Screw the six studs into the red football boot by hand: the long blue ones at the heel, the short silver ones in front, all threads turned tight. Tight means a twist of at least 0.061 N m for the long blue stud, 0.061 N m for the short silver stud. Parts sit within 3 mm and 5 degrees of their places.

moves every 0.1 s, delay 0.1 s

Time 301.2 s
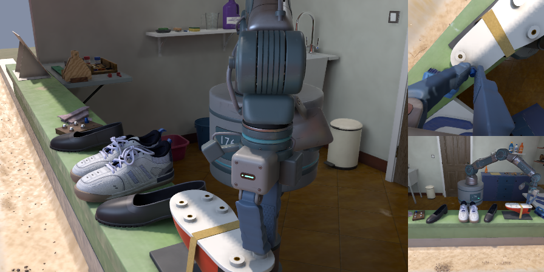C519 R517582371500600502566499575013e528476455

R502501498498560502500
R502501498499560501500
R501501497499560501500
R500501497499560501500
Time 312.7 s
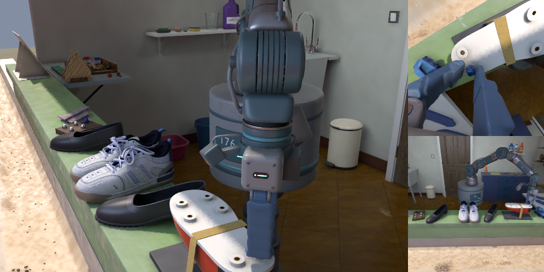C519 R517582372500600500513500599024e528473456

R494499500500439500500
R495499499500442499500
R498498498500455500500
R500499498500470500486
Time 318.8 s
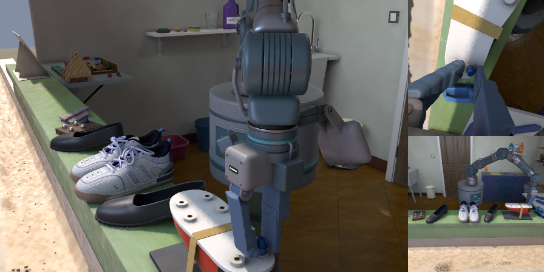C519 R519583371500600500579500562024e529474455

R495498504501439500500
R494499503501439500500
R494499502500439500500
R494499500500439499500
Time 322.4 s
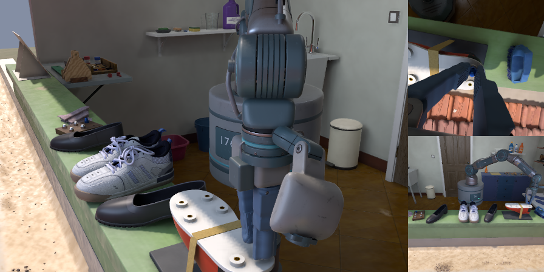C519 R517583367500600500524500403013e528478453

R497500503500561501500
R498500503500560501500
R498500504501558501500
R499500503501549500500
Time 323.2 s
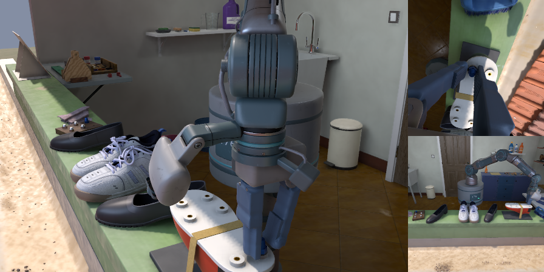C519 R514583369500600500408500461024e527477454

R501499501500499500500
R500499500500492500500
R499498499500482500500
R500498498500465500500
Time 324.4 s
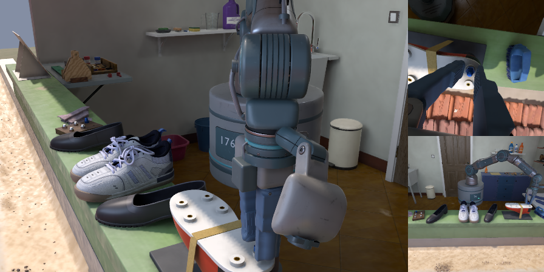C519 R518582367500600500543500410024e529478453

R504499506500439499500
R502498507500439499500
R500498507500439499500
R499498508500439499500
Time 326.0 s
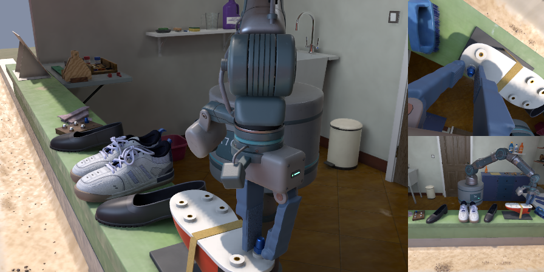C519 R515583371500600500426500567024e527476455

R501500501
hold
hold
R500501501499500499494
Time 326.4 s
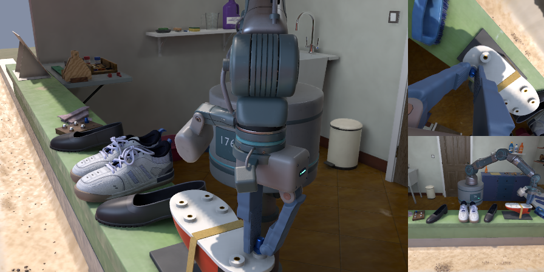C519 R515583371499600501420499560013e527476455

hold
hold
R501501502499512499500
R502501502499525500500
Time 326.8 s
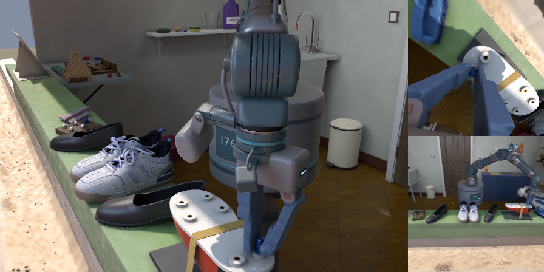C519 R515583371499600501420499560013e527476455

R502500503499539500500
R503500503499549500500
R504500503498554500500
R504500502498556500500
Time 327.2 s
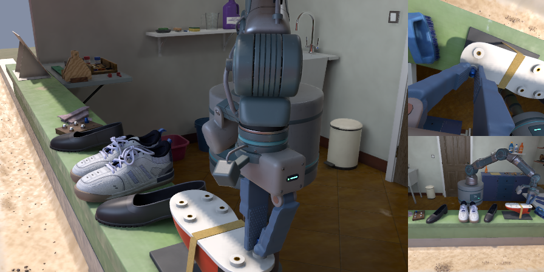C519 R516583371499600501460499592013e528476455

R504500501498556500500
R504500501499556500500
R504501500499555500500
R503501499498555501500
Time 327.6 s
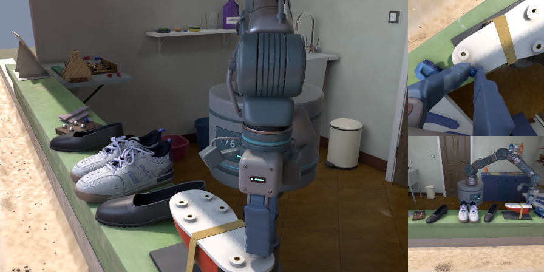C519 R517583371500600501538499592013e528475455

R503501499498556501500
R502501498499556501500
R502501498499556501500
R501501498499555502500
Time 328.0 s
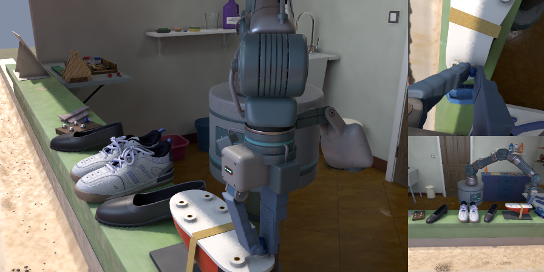C519 R518583370501600501593499537013e528476454

R500501498499555502500
R499501498500556501500
R499501498500556501500
R498501498500555502500
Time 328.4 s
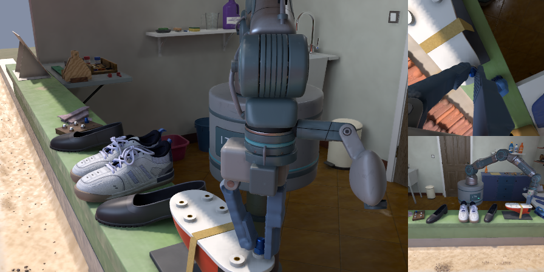C519 R518583369501600500591499458013e528477454

R498501499501555502500
R497501499501555502500
R497501500501549501500
R498501501500541501500
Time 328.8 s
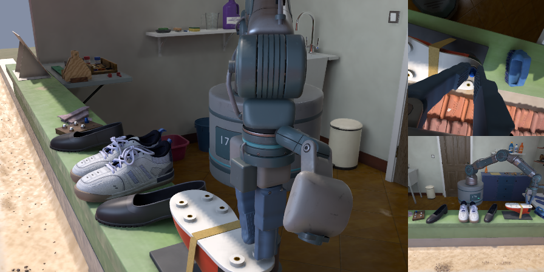C519 R517583368501600500534500406013e528478453

R498501501501532501500
R499501501501525501500
R499501501501518501500
R499501501501514500500
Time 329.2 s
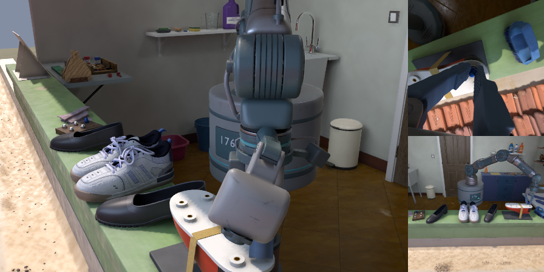C519 R516583368500600499483499402013e528478453

R500501501501508500500
hold
hold
R500499501500500500500
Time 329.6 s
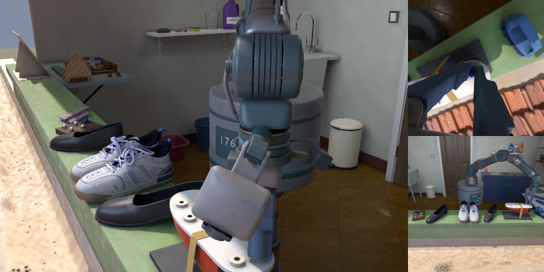C519 R516583367500600499475499403013e528478453

hold
hold
hold
R500498502500500500500
hold
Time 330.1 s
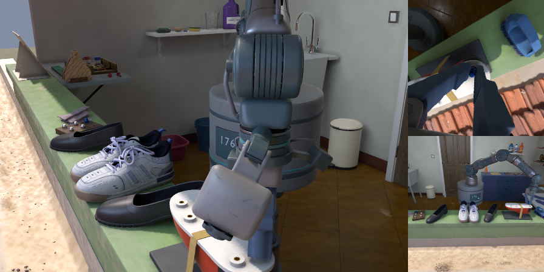C519 R516583367500600499475499403012e528478454

R500498502500500500504
hold
R500498502500500500511
hold
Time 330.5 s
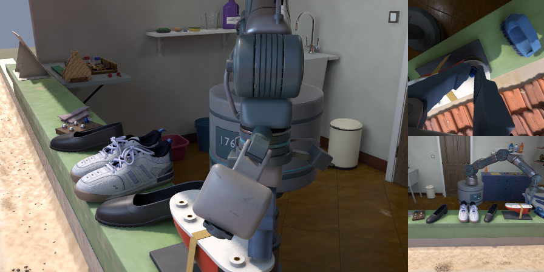C519 R516583367500600499476499403012e528477454

hold
hold
R500497501501502500500
R499494500502502500500
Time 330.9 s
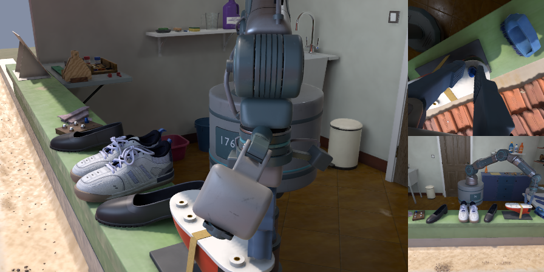C519 R516583367500600498475498403023e528477454

R499486500
R498480504500501500500
R492477517500502500500
R483479532500502500500
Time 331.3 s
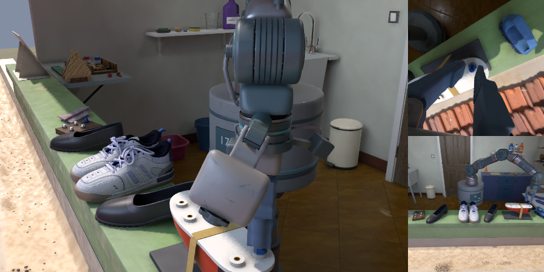C519 R515576369500600500473500404023e527473456

R474485547500502500500
R469490557500502500500
R468494561500503500500
R468496561
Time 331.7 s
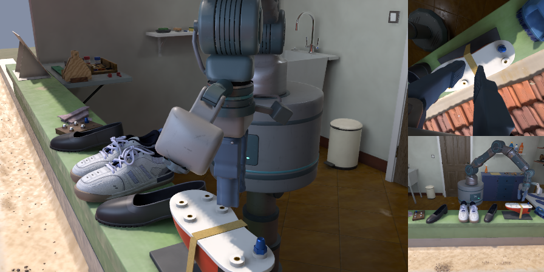C519 R504572388500600499470499405023e523460466

R468498561501502500500
R467499562501503500500
R467500562501503500500
R467501562501502500500
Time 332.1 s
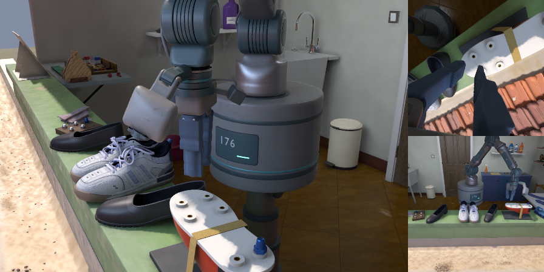C519 R491572413500600499466499406023e517447480

R467502561501502500500
R467502561501503500500
R467502561501503500500
R467503561501503500500
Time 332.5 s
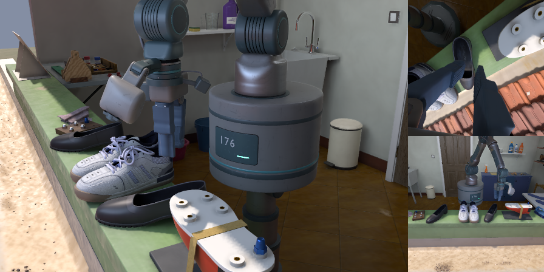C519 R477573439500600499463499407023e511440493

R467504561501503500500
R467504561501503501500
R467504561501503501500
R467504561501503501500
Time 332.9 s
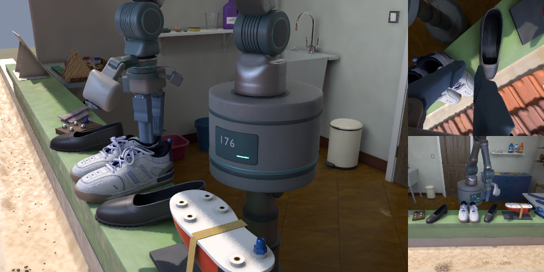C519 R463575464500600499459499409023e504436505

R467505560501503500500
R467505560501503500500
R467506560501504501500
R467506560501504501500
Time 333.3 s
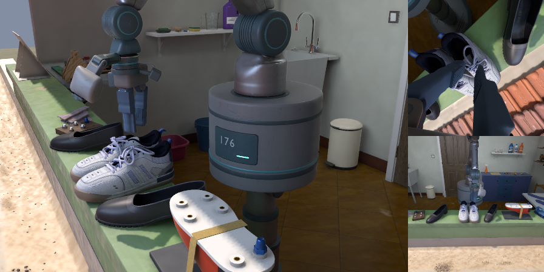C519 R450577490501600499454499411023e497435517

R468506560
R467506560501502501500
R467506560501502501500
R467507560
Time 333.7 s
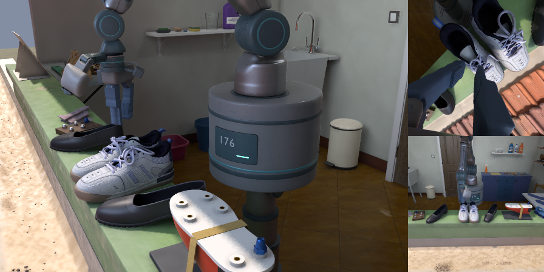C519 R436580515500600499451499413023e488437528

R467508560
R467508560501501501500
R467508560
R467508560501501500500
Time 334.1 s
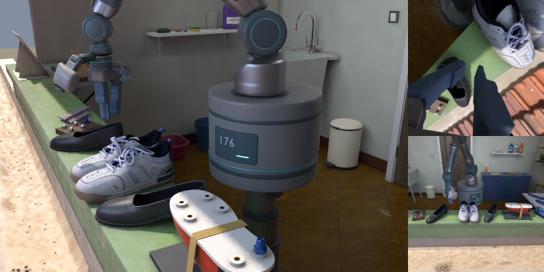C519 R421584544500600499450499414023e476443544

R467509560501501500500
R467509561501501501500
R467510561501501501500
R467510560501501501500
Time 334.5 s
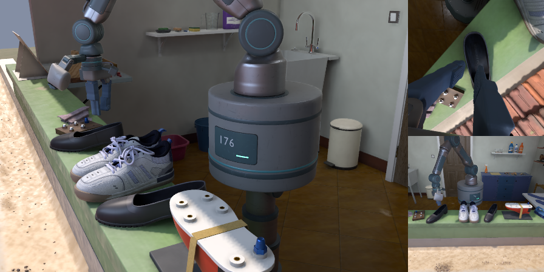C519 R409588566500600499448499414023e470449554

R467511560
R467512560
R468513560
R469514558
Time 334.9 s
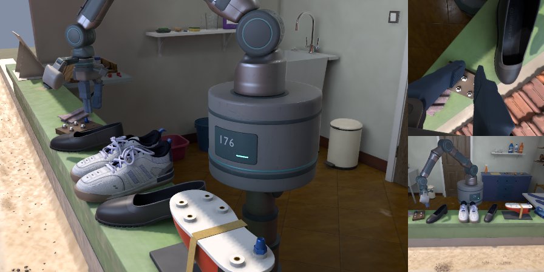C519 R395593591500600499448499415023e462461568

R472514551
R477514542
R484512530
R489511520
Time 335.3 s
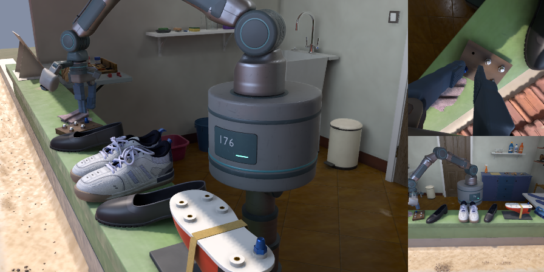C519 R384599612501600499448500415023e455479581

R494508512
R497506506
hold
R500500501
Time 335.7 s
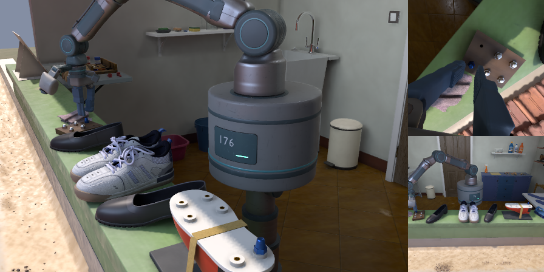C519 R382602615500600500448500415023e453484583

hold
hold
R502499500
hold
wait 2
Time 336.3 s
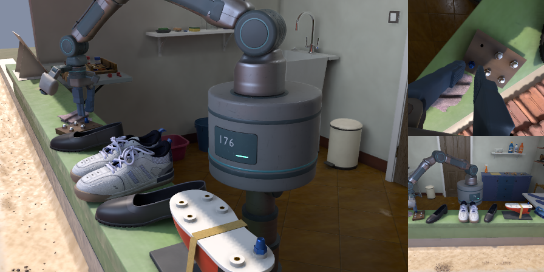C519 R382603615500600500448500415023e453484583

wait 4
R503499499
hold
R502498499
hold
hold
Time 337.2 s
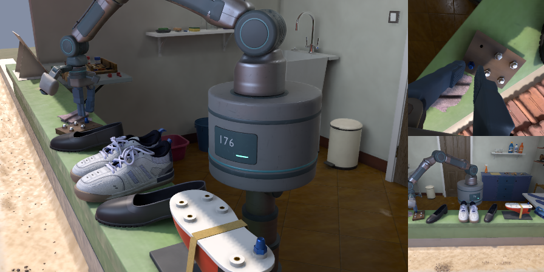C519 R382603615500600500448500415023e453484582

R501500500500509500500
R501501501500517500500
R501502501500522500500
R501502501500523500500
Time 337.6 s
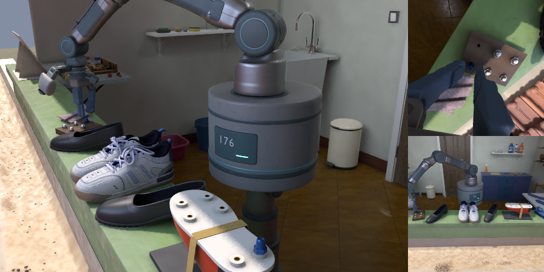C519 R382603615500600500435500424023e453484583

R501502501500518500500
R501502501500511500500
R501501500500505500500
R501502500
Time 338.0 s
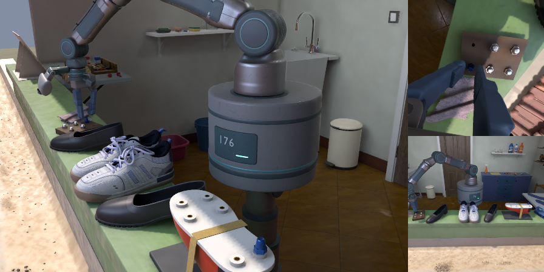C519 R382605616500600499419500441023e453486583

R501506500
R502510500
R502509500
R503507500500500501494
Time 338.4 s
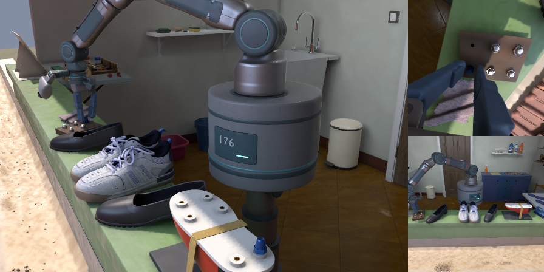C519 R382608616500600500419500441023e452488583

R503504501
R503502502
R503501501
R502501500501500500494
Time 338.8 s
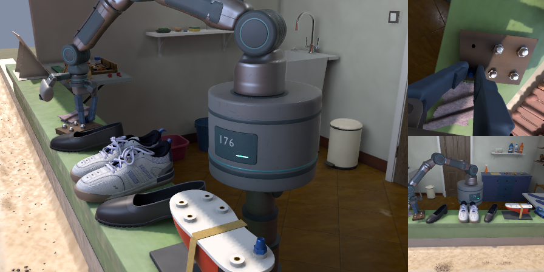C519 R382610616500600500419499442017e452489584

R502500500
R502500500500500499497
hold
hold
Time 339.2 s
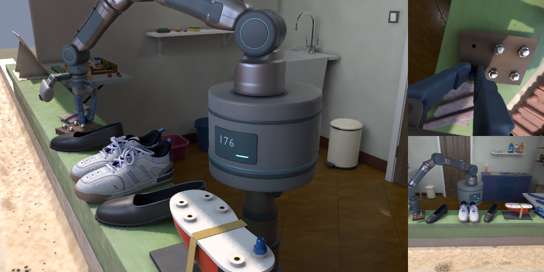C519 R382610616500600500419500442013e452489584

R502497500
R502492500
R501482500
R503475497500499501500
R510472484500493500500
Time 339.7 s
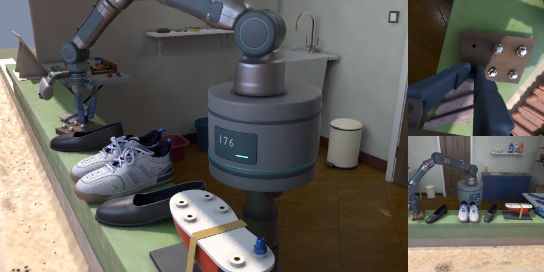C519 R382606616500600500419500441013e453485583

R517471470500486500500
R524473455500480500500
R529477445499476500500
R532481440499471499500
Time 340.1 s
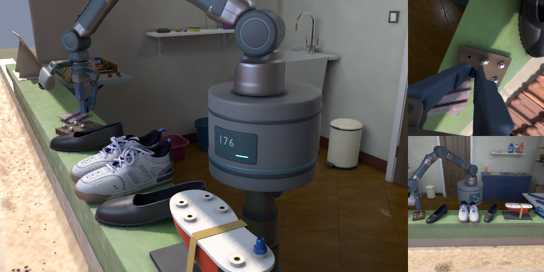C519 R388596605500600501431500428013e457472576

R533484440499467499500
R534486440499464499500
R534487440499464499500
R534488440499464499500
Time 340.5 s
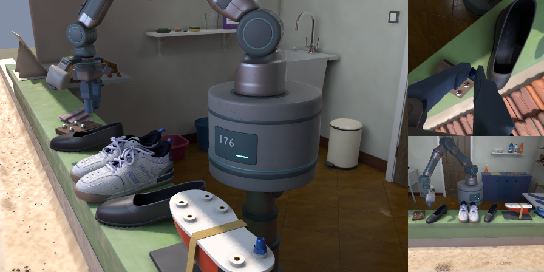C519 R401590579500600501470500404013e465456562

R534488440499464499500
R534489440499464500500
R534490440499464500500
R534491441499464499500
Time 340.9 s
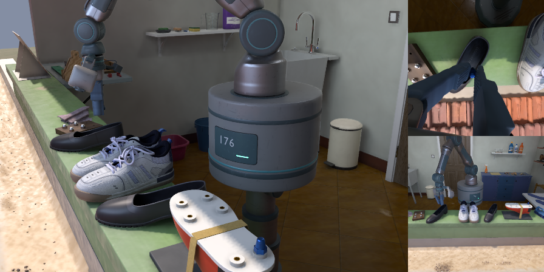C519 R415585554499600501523501403013e473446549

R534491441499464499500
R533491441499464499500
R533492441499464499500
R532492441499464499500
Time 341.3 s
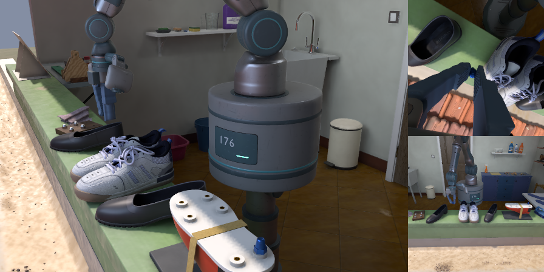C519 R429582528499600501568501427013e482439535

R532493442499464499500
R532493442499464499500
R532493441499464499500
R531493441499464499500
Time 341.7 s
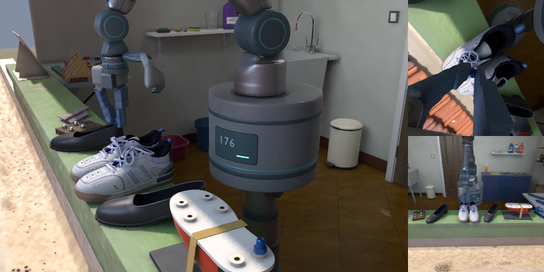C519 R443579501500600501598501478013e493436521

R531493441499464499500
R531494441498464499500
R530494440498464499500
R530494440499464499500
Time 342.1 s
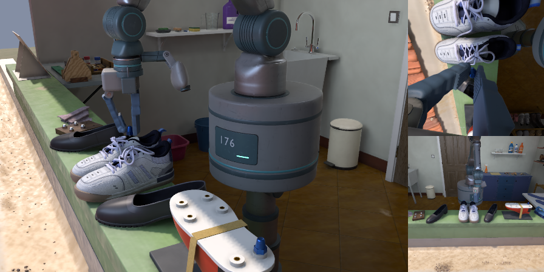C519 R454577479500600501597500524013e499435512

R530494440499464499500
R529495440499463499500
R529496440499463499500
R529496440499464500500
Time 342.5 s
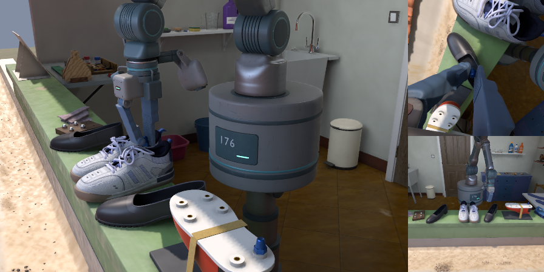C519 R468575451500600501567499574013e506439498

R529496439499464500500
R529495439499464499500
R528496439499464499500
R528496439499464499500
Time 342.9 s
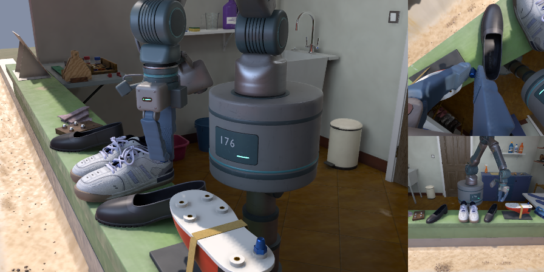C519 R479573429500600501527499596013e511443489

R528497439499464499500
R528497439499464499500
R528497439499465500500
R528498438498468500500
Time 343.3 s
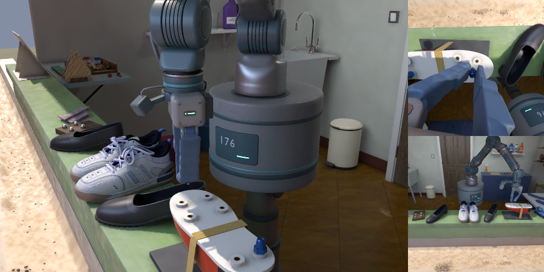C519 R491572403500600501474499597013e516452475

R528498440498472499500
R524499448499476499500
R520500457499479500500
R515500468499485500500
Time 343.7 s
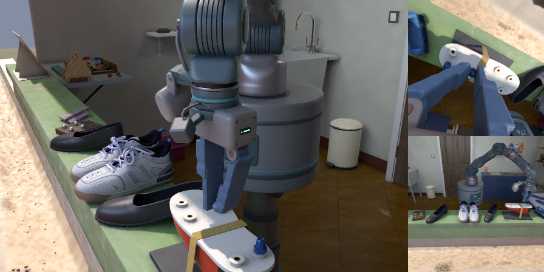C519 R502572378500600501436499577013e521467461

R510500478498491499500
R506500487498495499500
R503500493499497500500
R502500498
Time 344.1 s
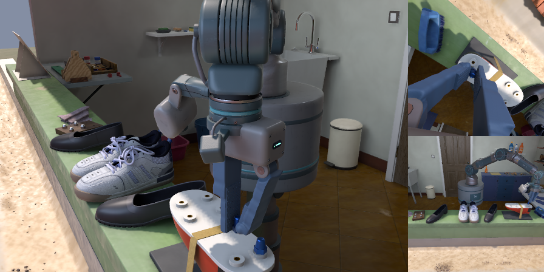C519 R507572366500600500424500565013e524477455

R501500500499499500500
hold
hold
hold
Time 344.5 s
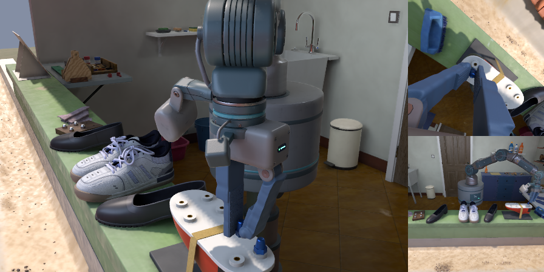C519 R508573366500600500423500564013e524477455

hold
R499499502
R498499503
hold
R499498503
hold
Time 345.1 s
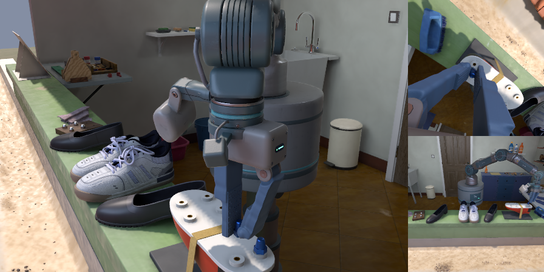C519 R507573366500600500423500564013e523477455

R500498502
hold
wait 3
R499504502501500501500
R497510503502500502500
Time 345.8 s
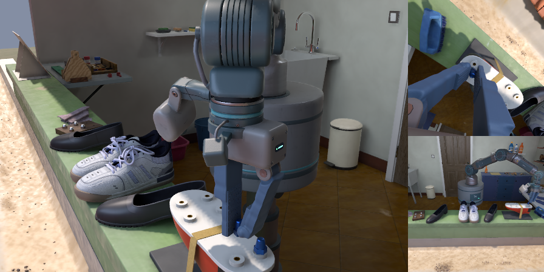C519 R507573366500600500423500564013e523477455

R498514502503500502500
R498514502503500502500
R499512502
R500509502
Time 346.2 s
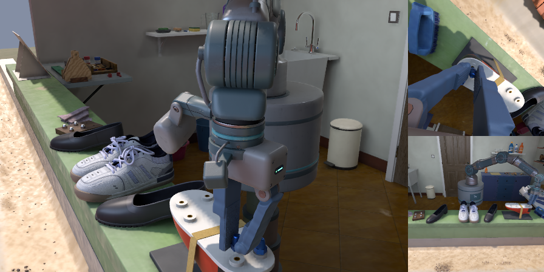C519 R506579366497600504423495564013e524482452

R500505502
R500503502
R500501502
R500501502
